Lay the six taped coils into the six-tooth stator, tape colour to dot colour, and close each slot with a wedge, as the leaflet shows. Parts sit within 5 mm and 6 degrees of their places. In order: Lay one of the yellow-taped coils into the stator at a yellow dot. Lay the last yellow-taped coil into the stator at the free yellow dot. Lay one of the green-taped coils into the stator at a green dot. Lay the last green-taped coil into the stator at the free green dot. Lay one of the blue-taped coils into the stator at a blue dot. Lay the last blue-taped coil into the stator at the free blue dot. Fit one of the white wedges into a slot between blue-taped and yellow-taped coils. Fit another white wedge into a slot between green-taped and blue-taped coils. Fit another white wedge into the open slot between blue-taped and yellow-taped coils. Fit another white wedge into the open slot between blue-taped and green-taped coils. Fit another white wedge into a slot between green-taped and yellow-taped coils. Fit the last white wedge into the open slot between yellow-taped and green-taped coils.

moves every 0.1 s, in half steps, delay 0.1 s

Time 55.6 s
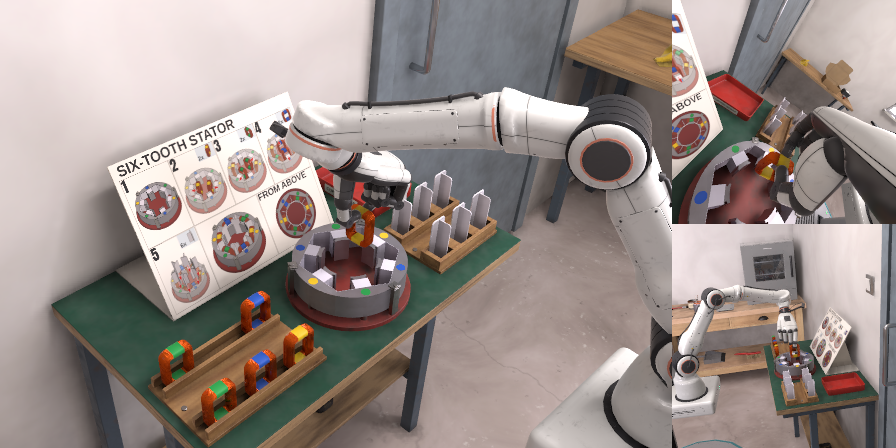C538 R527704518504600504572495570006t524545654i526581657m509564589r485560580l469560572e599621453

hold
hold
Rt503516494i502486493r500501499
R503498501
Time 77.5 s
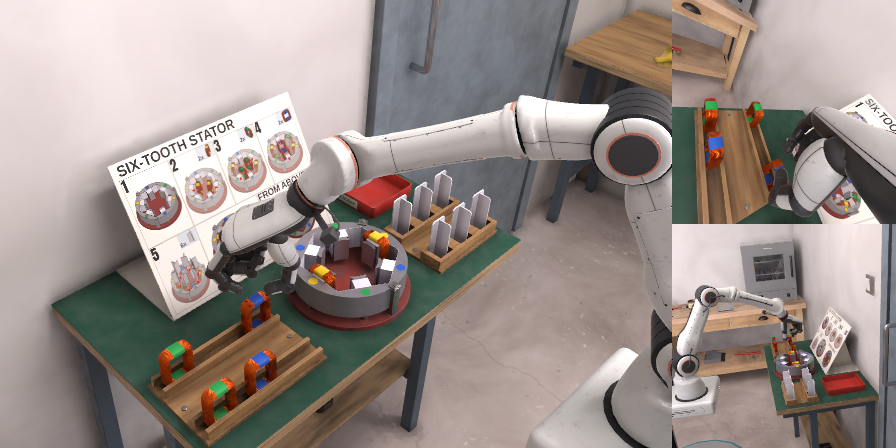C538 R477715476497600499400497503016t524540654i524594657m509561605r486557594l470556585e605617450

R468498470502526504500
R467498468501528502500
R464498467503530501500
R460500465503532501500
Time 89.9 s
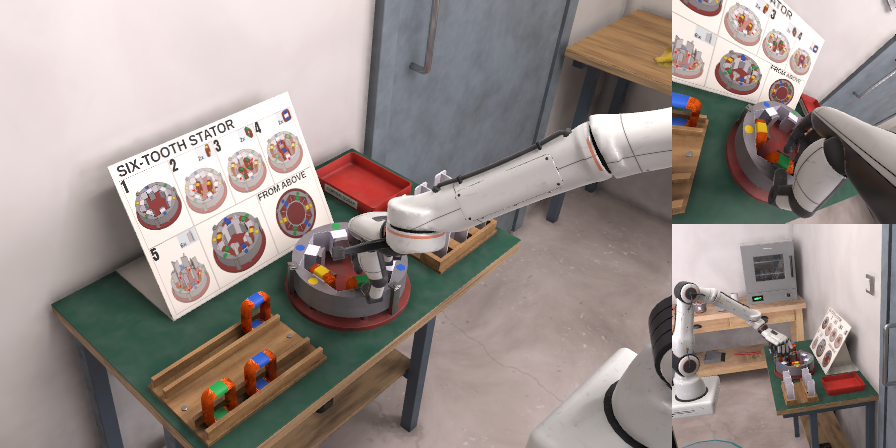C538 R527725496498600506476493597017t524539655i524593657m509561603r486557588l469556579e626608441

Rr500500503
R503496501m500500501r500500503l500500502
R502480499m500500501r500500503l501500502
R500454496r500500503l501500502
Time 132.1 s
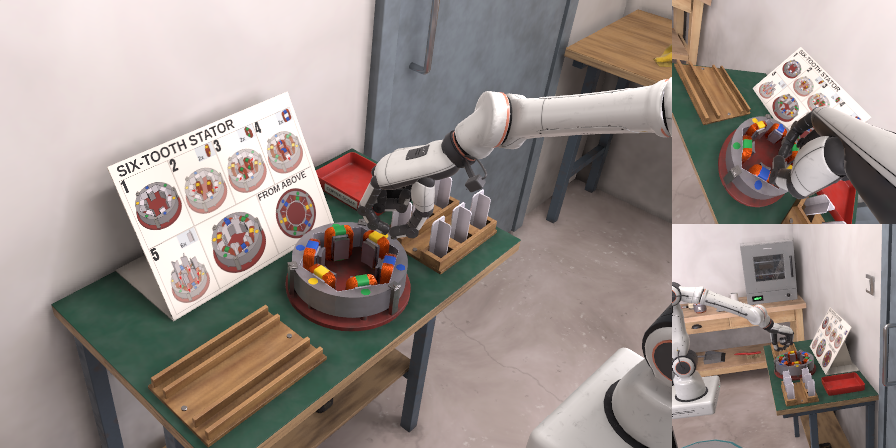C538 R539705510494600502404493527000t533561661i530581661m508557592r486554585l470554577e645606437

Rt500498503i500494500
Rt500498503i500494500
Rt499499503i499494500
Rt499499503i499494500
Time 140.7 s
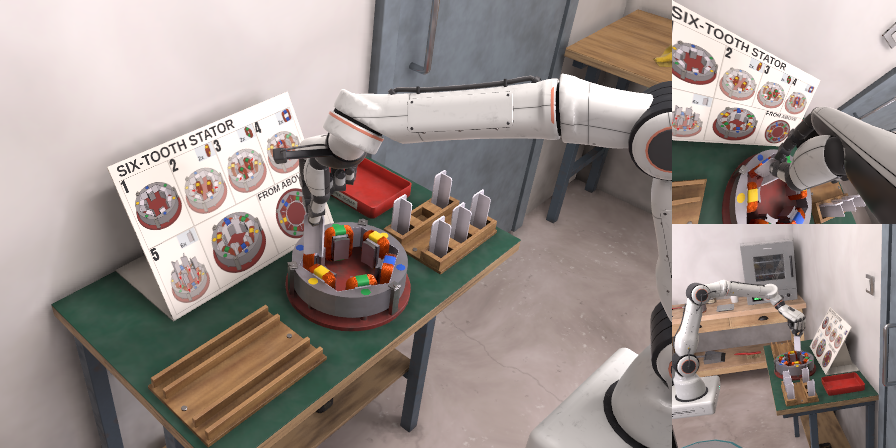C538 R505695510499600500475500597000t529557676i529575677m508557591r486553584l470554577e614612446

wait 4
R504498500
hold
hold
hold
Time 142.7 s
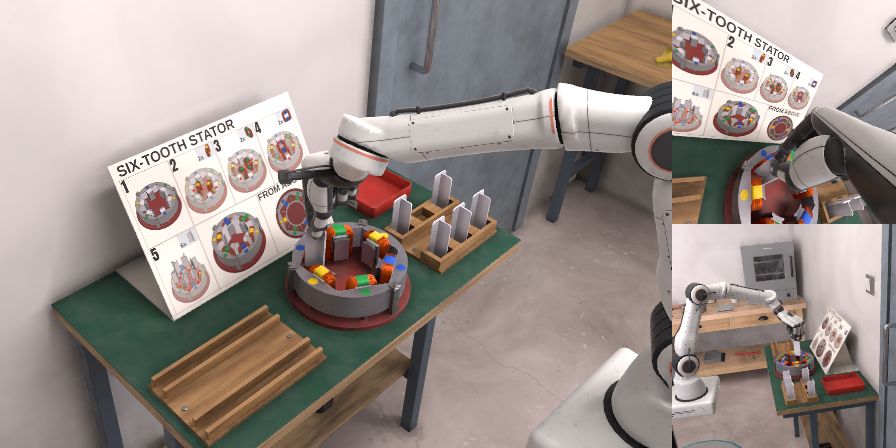C538 R506703509498600503475497597000t529557676i529575677m508557591r486553584l470554577e615612446

R502502499
hold
R503498501
hold
R503502501
R503520501
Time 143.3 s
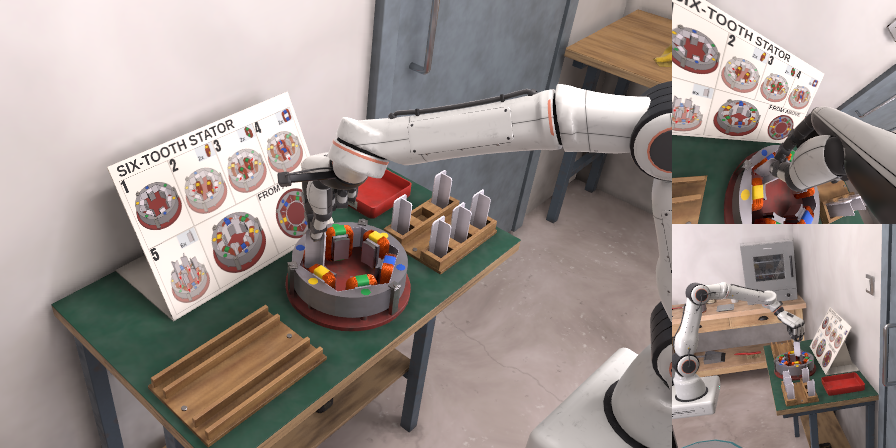C538 R505704509498600503475497597000t529557676i529575677m508557591r486553584l470554577e615612446

R504538500501500502500
R504548500
R504546498
R502536499
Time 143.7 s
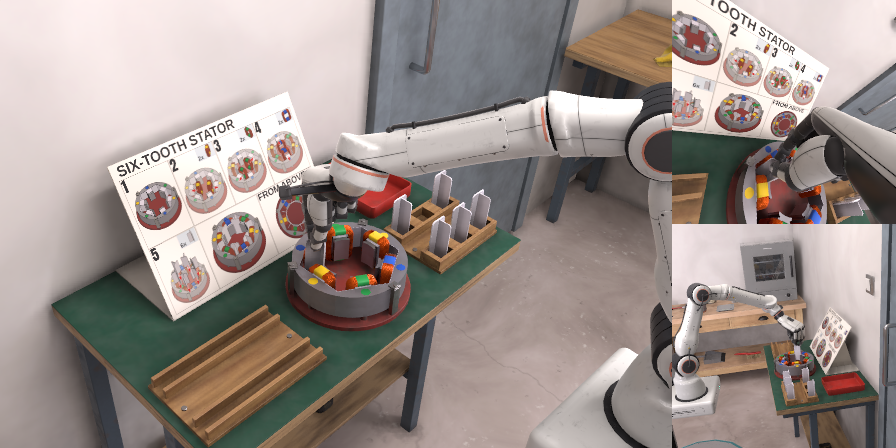C538 R506711509497600503475496597000t529557676i529575677m508557591r486553584l470554577e613613446

R504526500
hold
R503500501
R503498501
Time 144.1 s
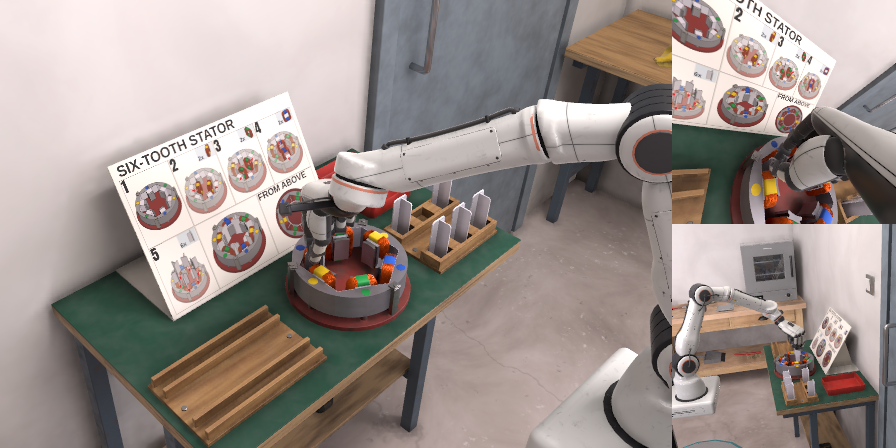C538 R505717509497600503475496597000t530557676i529575677m508557591r486553584l470554577e611614447

hold
Rt502487501i500506501
Rt505489500i499506501
Rt507489499i498506500
Rt506486500i500506500
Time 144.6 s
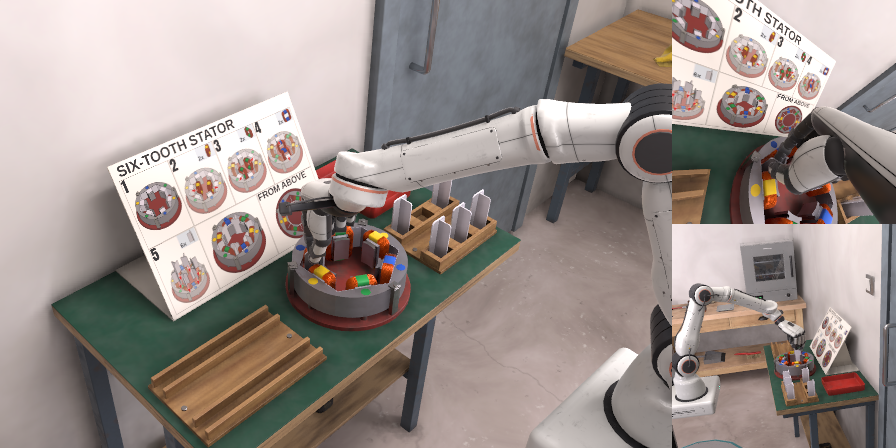C538 R505717510497600503475496597000t532552675i529579678m508557591r486553584l470554577e611614447

Rt501481501i501506500
Rt495482503i502504500
Rt489492503i502504500
Rt485498502i501500499
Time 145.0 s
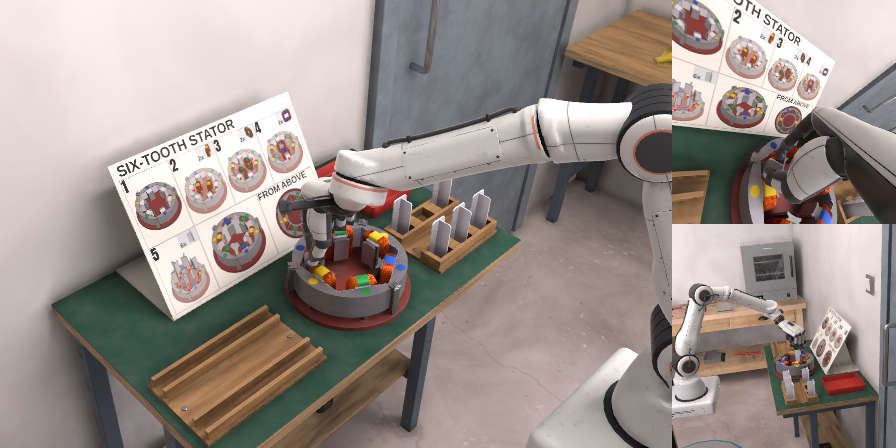C538 R505716510497600503475496597009t537541675i529586677m508557591r486553584l470554577e611614447

Rt483499502i500499500
Rt485498501i499498500
Rt493497501
Rt500496501
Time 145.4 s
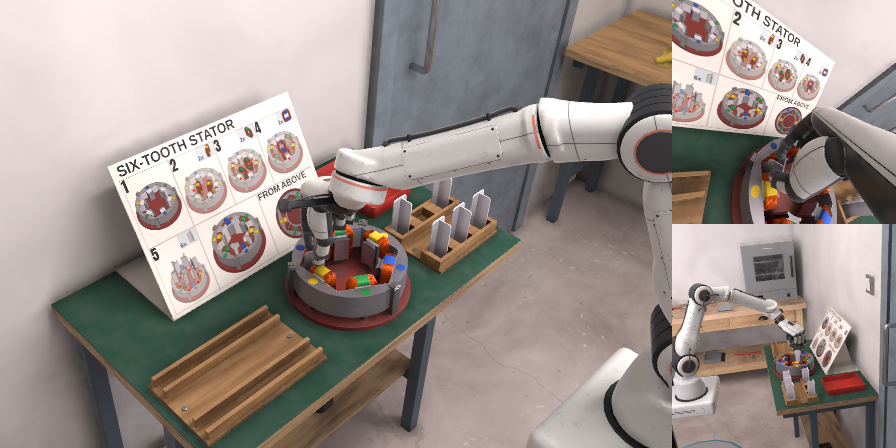C538 R505716509497600503476496597007t523543676i530586677m508557591r486553584l470554577e611614447

Rt507495501
R507504501t509495501
R507482501t509495501
R511458503500504500500t508496501
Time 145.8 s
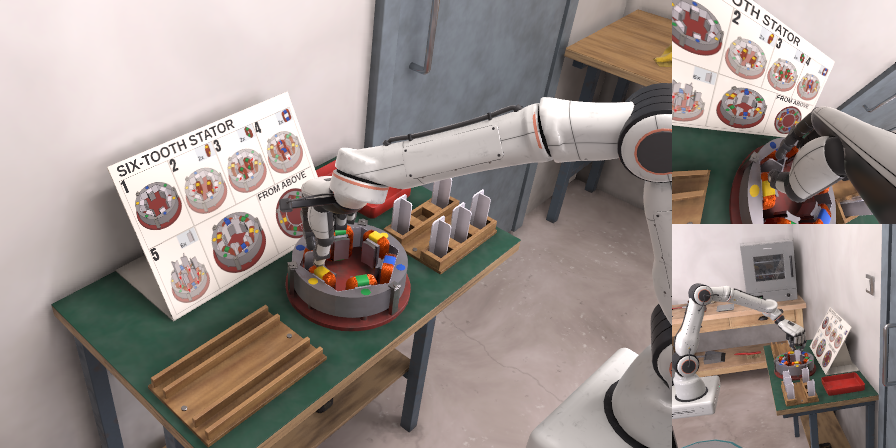C538 R506716509497600503475497597008t528541677i529585677m508557591r486553584l470554577e611614447

R543450516500520500500t500498500
R580462530500536500500t494500500i500501501
R604480537498548501500t492500500
R610492540497550499500
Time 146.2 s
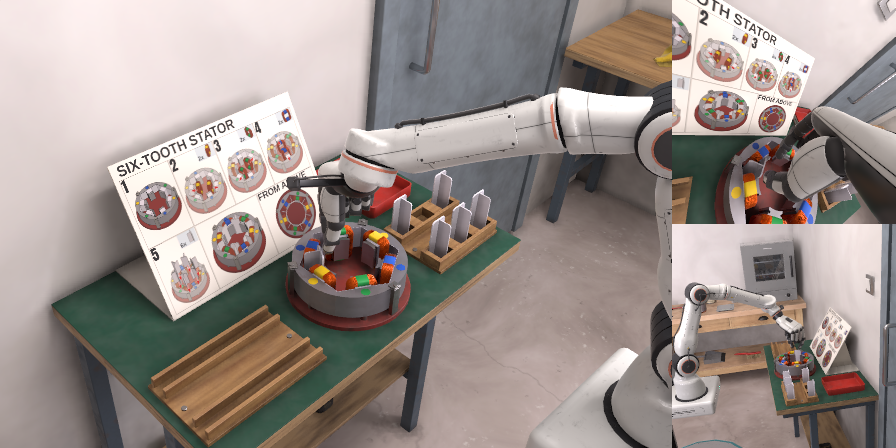C538 R515708513497600503490497599013t531537677i529585677m508557591r486553584l470554577e617611446

R617498544498554496500
R614498543498552496500
R614500543497552495500
R617500544497554495500
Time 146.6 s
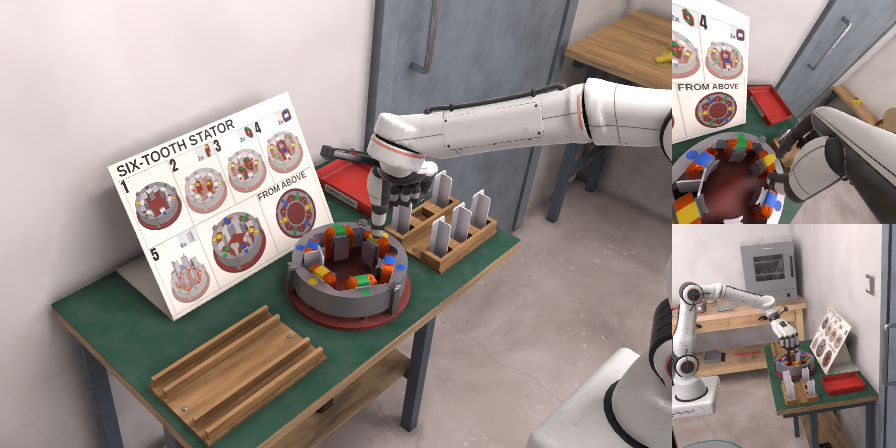C538 R539707522497600502528499596013t526537677i529586678m508557591r486553584l470554577e625609446

R614500543498552496500
R605498539498548496500
R584498530498538496500
R559500521500528496500
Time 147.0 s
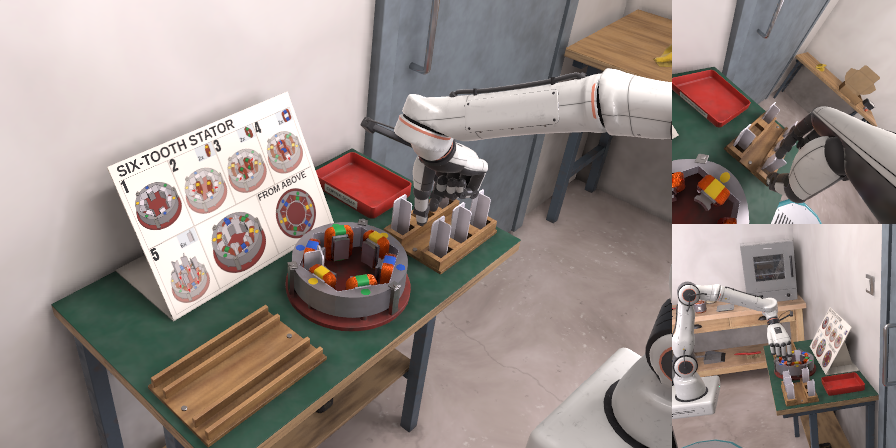C538 R562707531498600500562501579013t526537677i529586678m508557591r486553584l470554577e629608447

R530500509500514496500
R511500503
hold
hold
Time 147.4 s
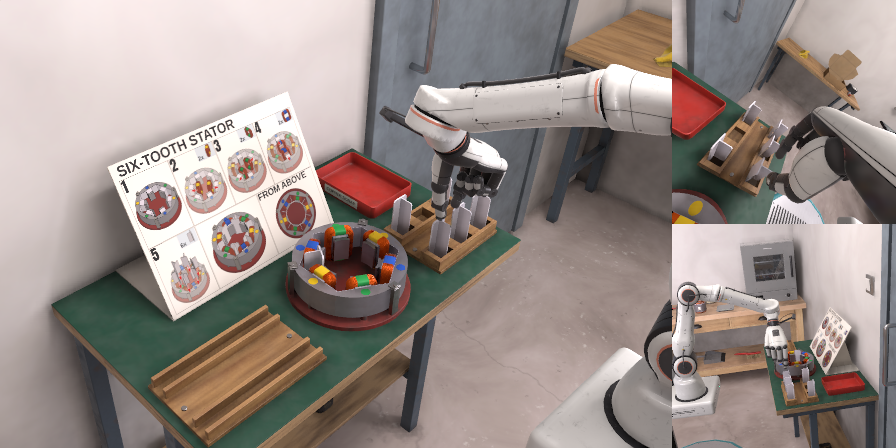C538 R570707533499600500571501570013t526537677i529586678m508557591r486553584l470554577e629609448

hold
hold
R502512499
R502526499
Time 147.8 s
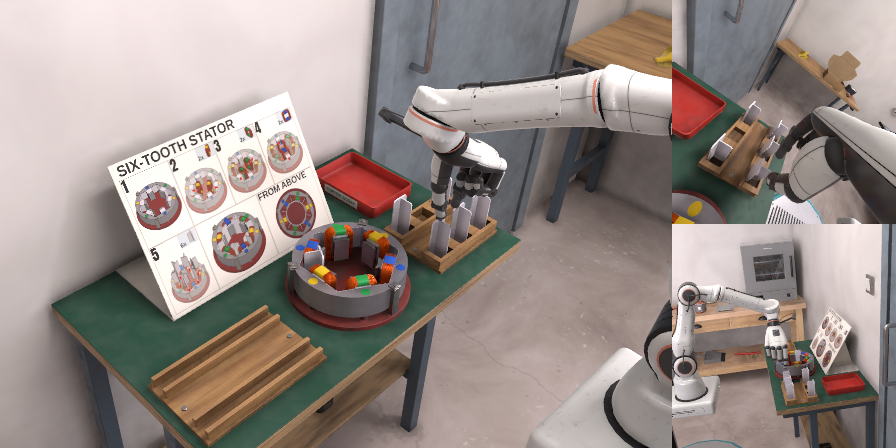C538 R570707534500600500571500570013t526537677i529586678m508557591r486553584l470554577e629609448

R502536499
R503534496
R503530496
R502524499500502500500
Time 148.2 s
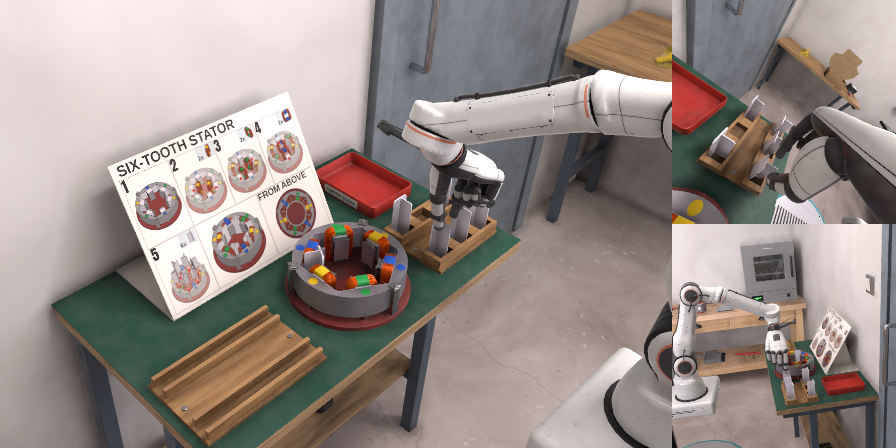C538 R570714533500600500571500570013t526537677i529586678m508557591r486553584l470554577e627609450

R502514499
R502504499
hold
hold
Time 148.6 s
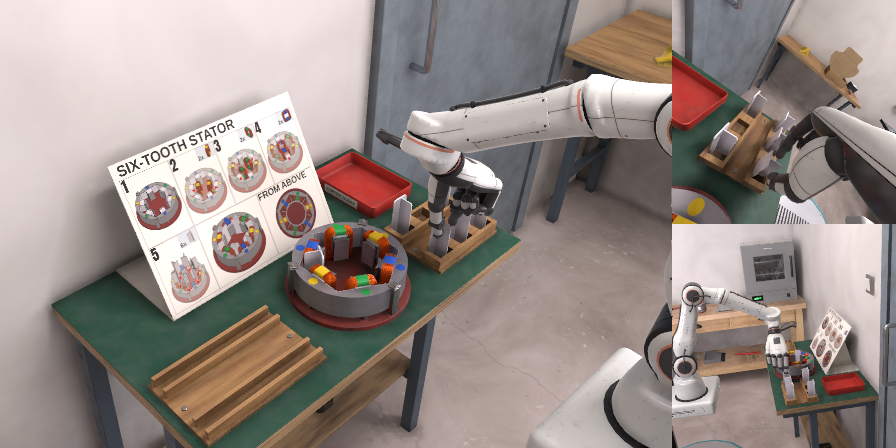C538 R570717533500600500572500570013t526537677i529586678m508557591r486553584l470554577e625610451

Rt500510501i501494500
Rt501512501
Rt502514499i501494499
Rt502512498i499492498
hold
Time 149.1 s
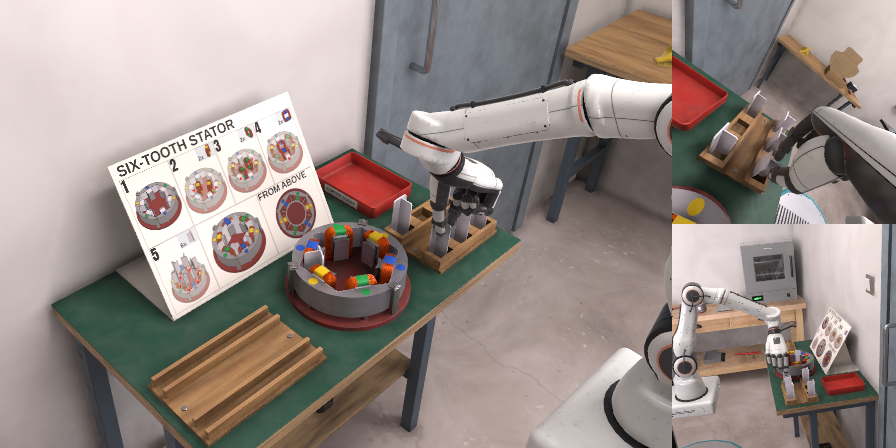C538 R570717533500600500572500570000t527549678i530580678m508557591r486553584l470554577e625610451

Rt501505499
Rt501505499i500497499
Rt501507498i500495499
Rt502509497i500494498
Rt502510497i500492498
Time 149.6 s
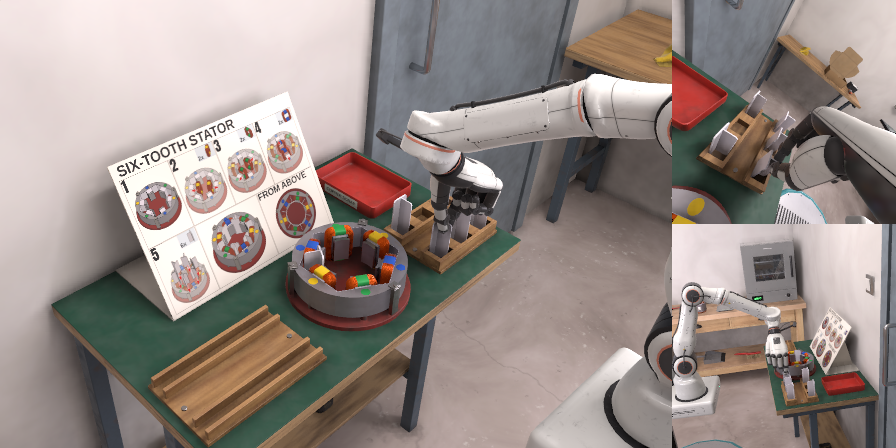C538 R570717533500600500572500570000t528556677i530575677m508557591r486553584l470554577e625610451

Rt502511497i500491497
Rt502511496i499489495
R502500499
hold
R502500499
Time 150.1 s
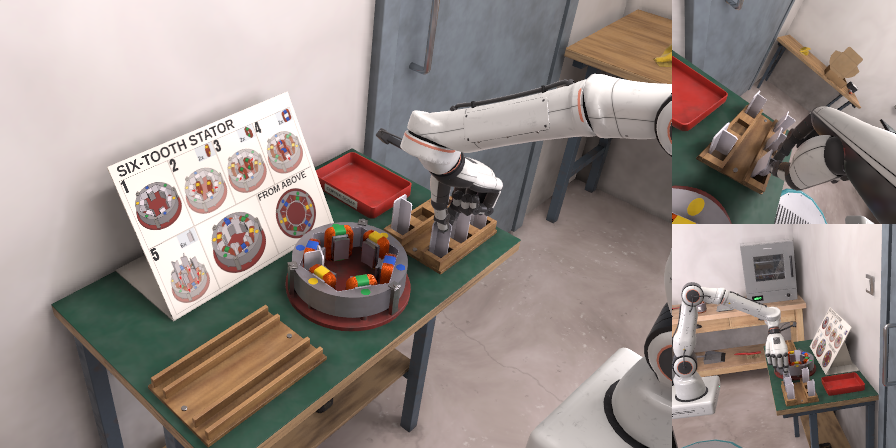C538 R570717533500600500572500570000t529557676i530575677m508557591r486553584l470554577e625610451

hold
R500500500
hold
R502500499
hold
R502484499
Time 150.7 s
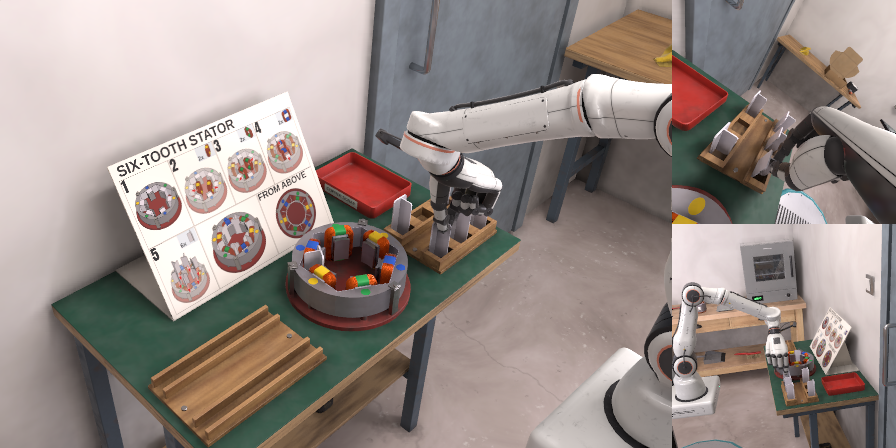C538 R570717533500600500572500570000t529557676i530575677m508557591r486553584l470554577e625610451

R502458499
R500432500
R500418500
R493416490
